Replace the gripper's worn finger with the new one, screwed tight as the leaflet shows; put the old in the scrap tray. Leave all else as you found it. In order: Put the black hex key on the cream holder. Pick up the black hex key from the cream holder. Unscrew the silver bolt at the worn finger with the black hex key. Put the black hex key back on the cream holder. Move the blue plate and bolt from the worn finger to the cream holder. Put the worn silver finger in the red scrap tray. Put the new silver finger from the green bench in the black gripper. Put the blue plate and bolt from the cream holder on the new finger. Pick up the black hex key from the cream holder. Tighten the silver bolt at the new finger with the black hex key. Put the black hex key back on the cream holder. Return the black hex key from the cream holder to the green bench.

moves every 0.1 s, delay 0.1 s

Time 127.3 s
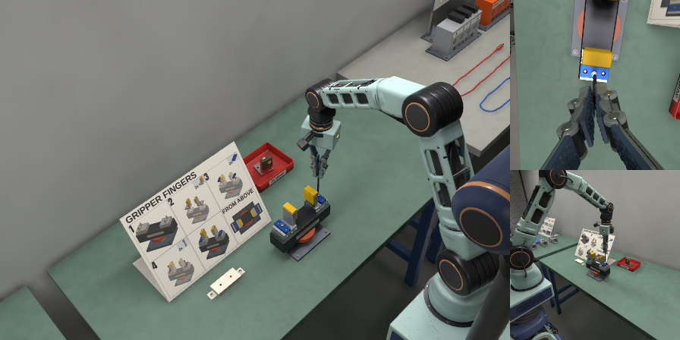C547 R529795523499600499407499536004e578687461

R500501500500488500500
R500501500
hold
R500501500500500500500
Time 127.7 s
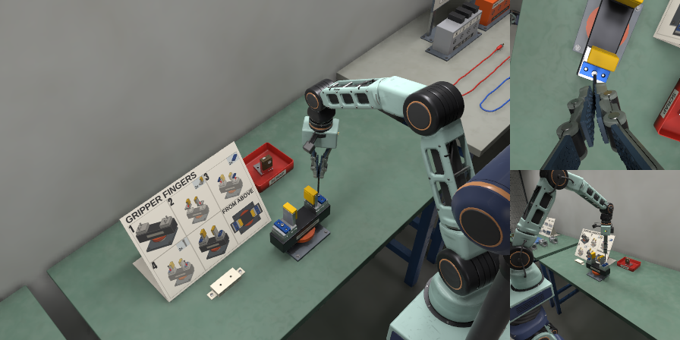C547 R529796523499600499402500520004e579687463

hold
R500500500
R500500500
R500503500
R500507500
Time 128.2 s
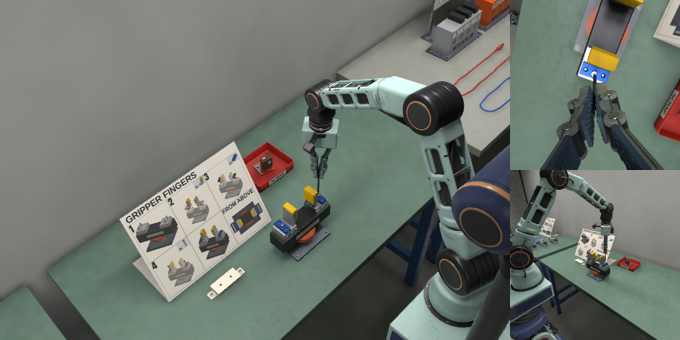C547 R529796523499600499402499520004e579687463

R500508500
R500507500
hold
hold
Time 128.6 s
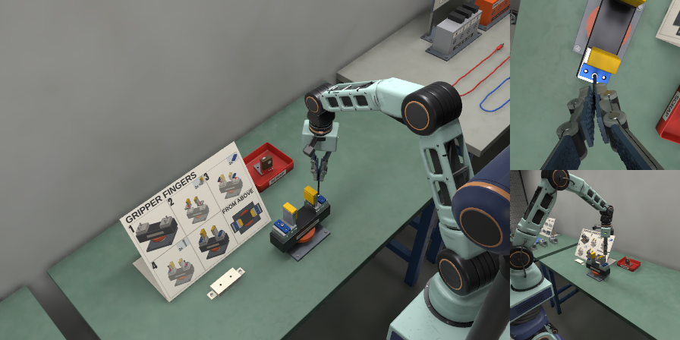C547 R529799523499600499402500520004e578688464

hold
R500500500500525500500
R500500500500550500500
R500500500501559500500
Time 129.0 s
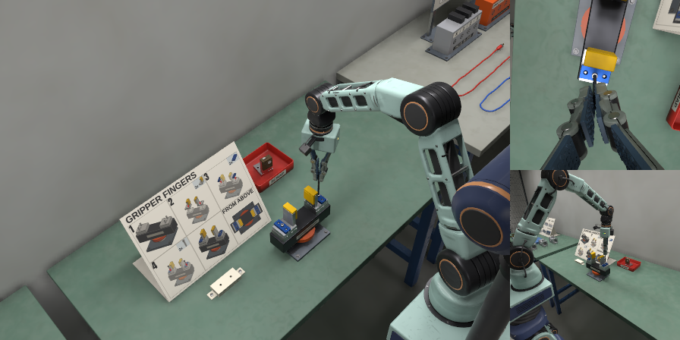C547 R529799523499600499410500545004e578688463

R499500500501558499500
R499500500500558499500e486499490
R499500500500559500500
R500500500501559500500
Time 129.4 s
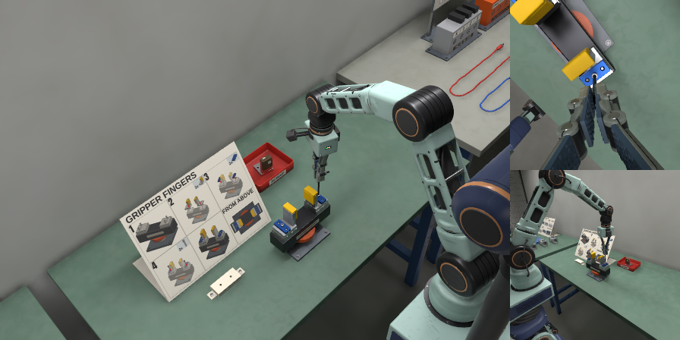C547 R529799523499600500477500597004e573687459

R499500500501558500500
R499500501500559500500
R499500501500559500500
R499500500501560500500
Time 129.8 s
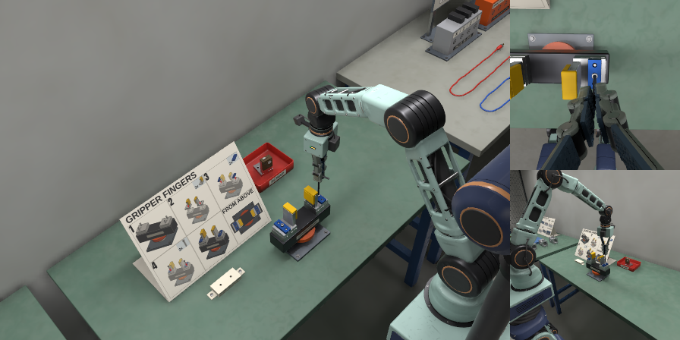C547 R529799523499600500561500579004e568688456

R499500500501560500500
R500500501501560500500
R500500501500558500500
R500500501501558500500e484505491
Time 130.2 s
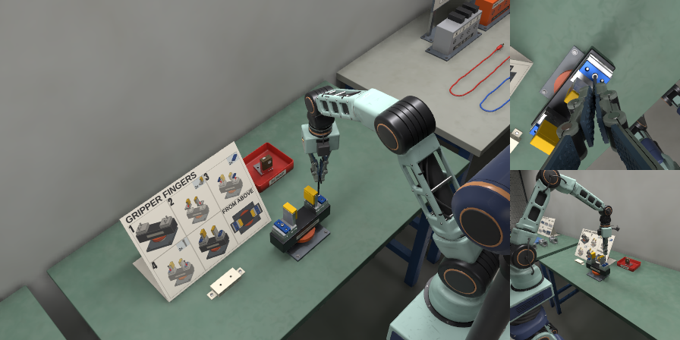C547 R529799523500600501600500502004e563688452

R499500501501559499500
R499500500501558499500
R500500501501559499500
R500500500501559500500
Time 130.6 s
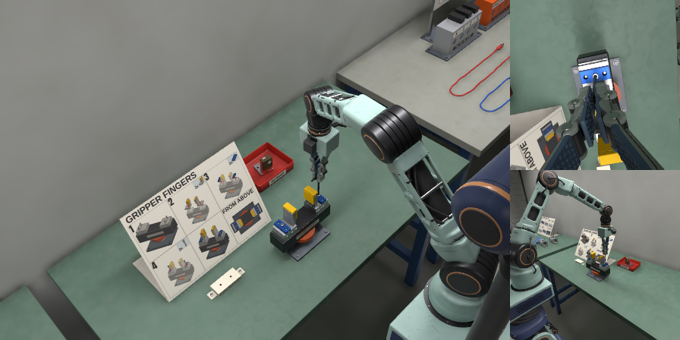C547 R529799523501600500565499424004e556691449

R500500500501558500500
R500500500500558499500
R499500501500559499500
R499500501500559499500
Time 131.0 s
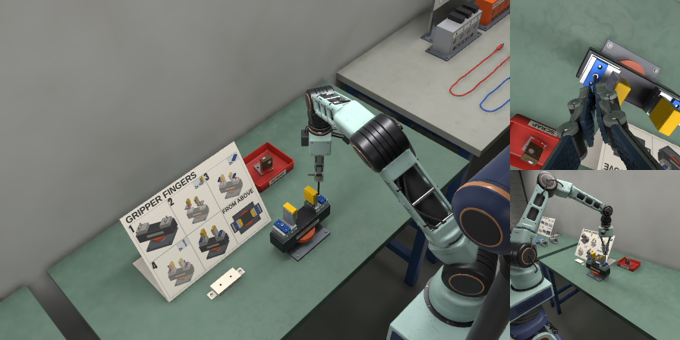C547 R529799523501600499482499402004e550694446

R500500500501555500500
R500499500501532500500
R500497500501507500500
R500495501500496500500
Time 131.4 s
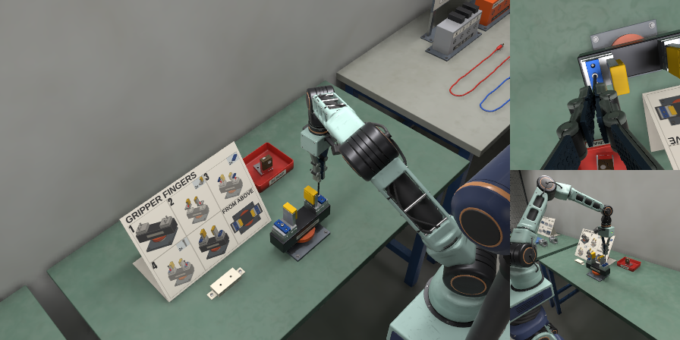C547 R529799523501600499429499430004e545697444

R500494501500491500500e501498498
R500494499500473500500
R500493499500454500500
R500494500500445501500
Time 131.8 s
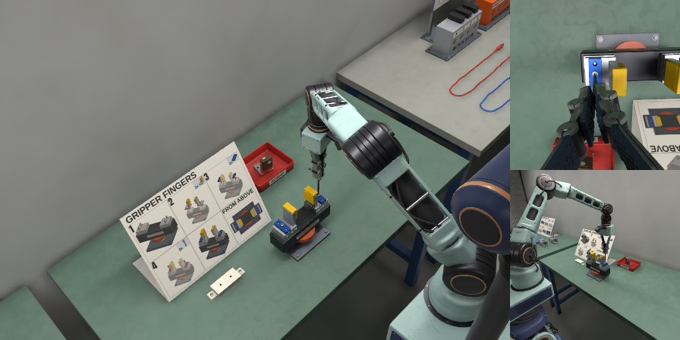C547 R529796523501600499453500411004e546696444

R500498500500444501500
R500500500500445500500
R500500500500444500500
R500500500499444501500
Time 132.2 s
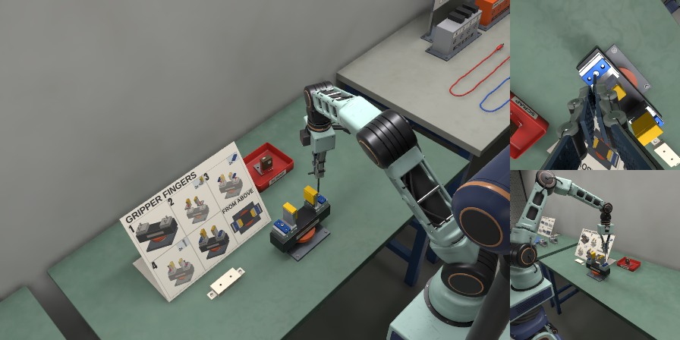C547 R529795523501600500535500406004e553691446

R500500500499444501500
R501500499500445501500
R500499499500444500500
R500499500500444500500
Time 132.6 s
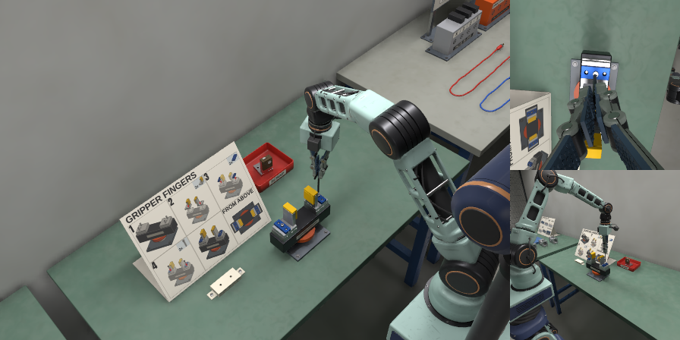C547 R529795523500600501593500464004e560689449

R500500500500444501500
R501501500500444501500e510497505
R501500500500444500500
R500499500500444500500
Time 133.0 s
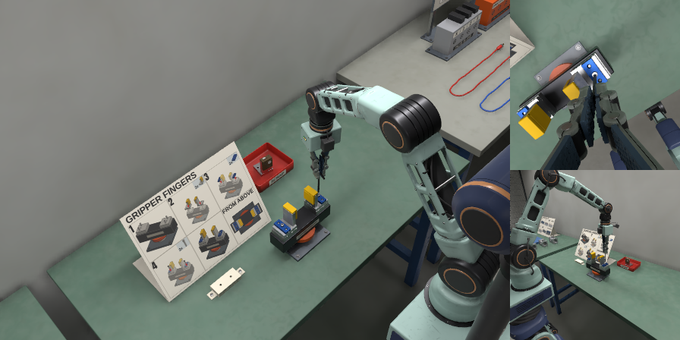C547 R529795523499600501588500547004e565687452

R500499500500445501500
R500500500499443501500
R500500500500444500500
R500500501500444500500
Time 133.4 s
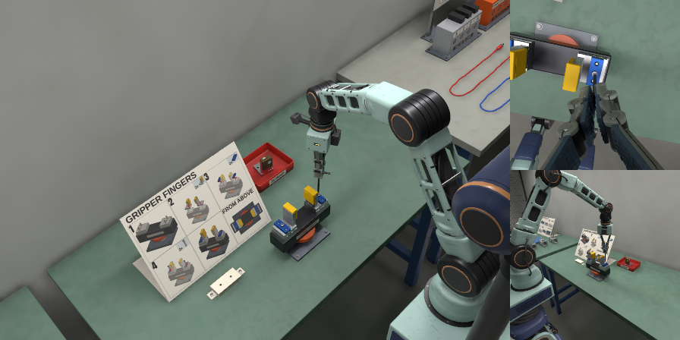C547 R529795523499600500523500597004e570686455

R500500500500444500500
R500500500500443501500
R500500500500443501500
R500500500500443500500
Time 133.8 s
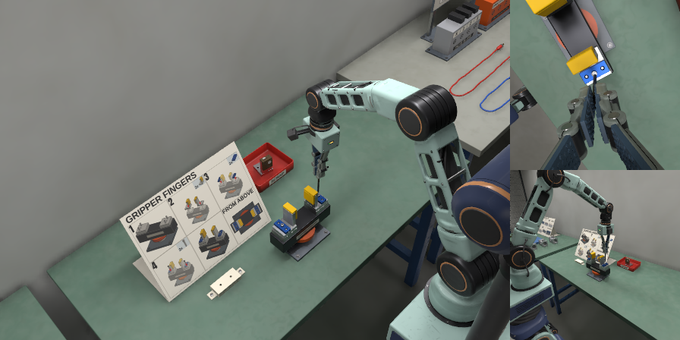C547 R529795523499600500443499582004e574686458

R500501500500446500500
R500501500500460500500
R500501500500476501500
R500501500500488500500
